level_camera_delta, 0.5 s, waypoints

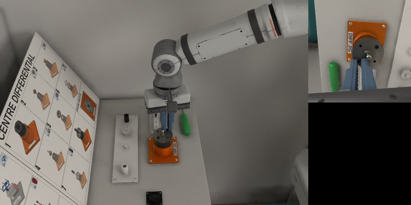R 22 715 730, 0 100 0, -98 0 -19, 6. Base. Camera 794, -1 65 76, 100 2 0

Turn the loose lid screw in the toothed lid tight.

R506500498500619500494 B500500500
